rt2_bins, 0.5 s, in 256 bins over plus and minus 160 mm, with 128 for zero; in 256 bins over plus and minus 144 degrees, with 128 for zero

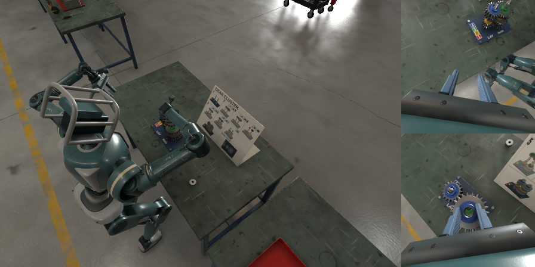R 467 15 208, 36 34 -87, 69 -72 1, 34. L 340 410 239, 30 -39 -87, -78 -62 1, 43. Base. Camera -49 -707 1213, 44 42 -80, 68 -73 -1

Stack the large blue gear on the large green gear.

0 133 139 121 128 128 128 255 128 128 128 128 128 128 156 128 128 128
